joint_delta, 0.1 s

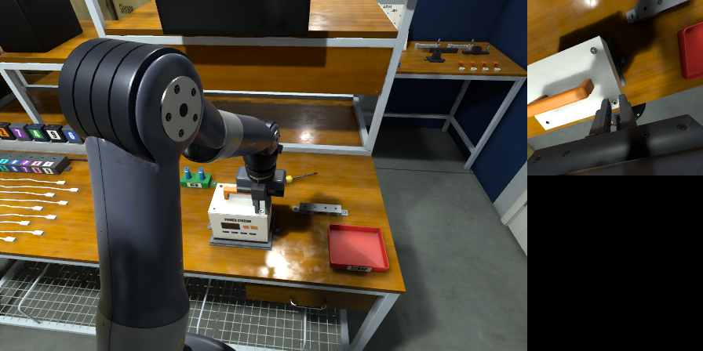R joints 15 30 94 0 57 167, 461 -110 149, -2 0 -100, -4 -100 0, 16. Torso joints 575. Base. Camera -9 -187 710, 72 11 -68, 13 -99 -3

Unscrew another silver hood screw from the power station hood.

R500499501500501501484 B500500500
